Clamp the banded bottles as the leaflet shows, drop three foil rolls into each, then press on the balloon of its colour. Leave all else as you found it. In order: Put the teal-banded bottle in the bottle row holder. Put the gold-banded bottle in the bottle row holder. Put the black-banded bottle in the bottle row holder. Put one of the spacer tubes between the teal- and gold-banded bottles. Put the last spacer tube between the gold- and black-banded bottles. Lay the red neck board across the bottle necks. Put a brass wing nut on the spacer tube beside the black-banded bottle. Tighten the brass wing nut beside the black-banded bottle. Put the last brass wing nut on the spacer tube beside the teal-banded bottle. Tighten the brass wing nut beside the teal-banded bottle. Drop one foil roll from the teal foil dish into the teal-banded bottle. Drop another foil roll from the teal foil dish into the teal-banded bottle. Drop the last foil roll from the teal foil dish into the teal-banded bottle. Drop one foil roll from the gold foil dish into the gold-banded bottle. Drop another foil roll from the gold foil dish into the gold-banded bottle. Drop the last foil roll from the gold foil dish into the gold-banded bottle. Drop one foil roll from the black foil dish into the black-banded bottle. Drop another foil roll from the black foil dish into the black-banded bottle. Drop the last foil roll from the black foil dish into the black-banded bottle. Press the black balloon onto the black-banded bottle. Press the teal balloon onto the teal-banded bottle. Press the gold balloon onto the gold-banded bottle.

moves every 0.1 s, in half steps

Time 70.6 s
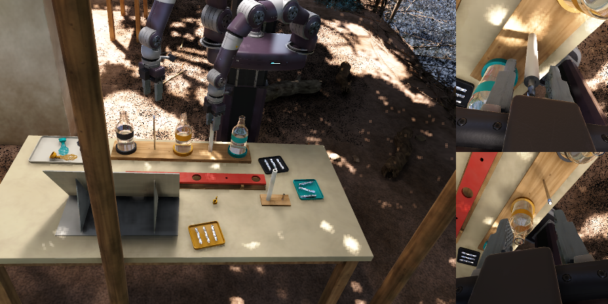C538 R448688561500600500421500561055e475576595 L509728578500600500442500582040e537609598

L507424500
L516426500
L536432491500500500500
L562444483
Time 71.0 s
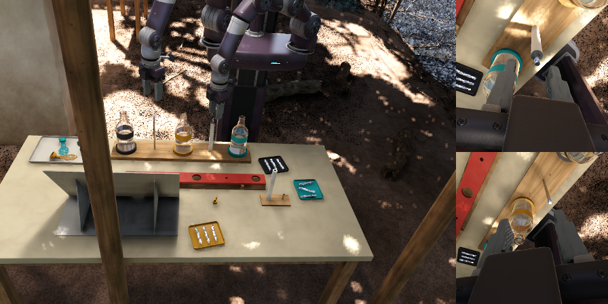C538 R448688561500600500421500561055e475576595 L513713577499600500442500582040e542595599

L582462474
L592478468
L597494468
L597504468
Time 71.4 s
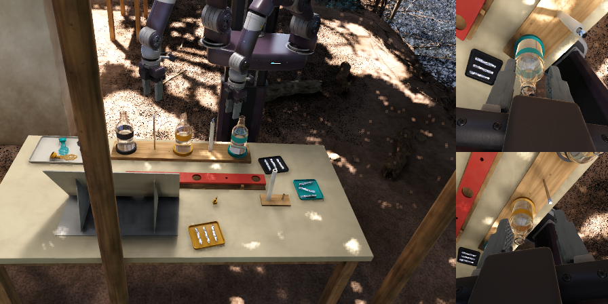C538 R448688561500600500421500561055e475576595 L531708571499600500442499582040e553588594

L598508470
L599510471
L589508474
L576506480
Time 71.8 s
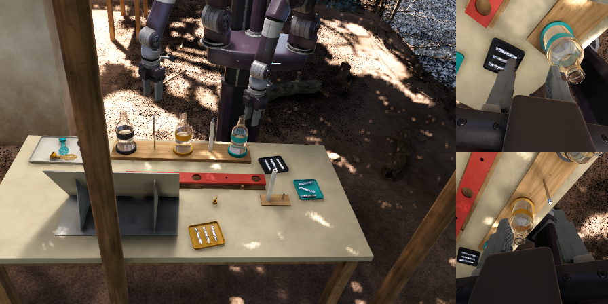C538 R448688561500600500421500561055e475576595 L550710564499600501442499582040e565587586

L545502490
L518500499
hold
hold
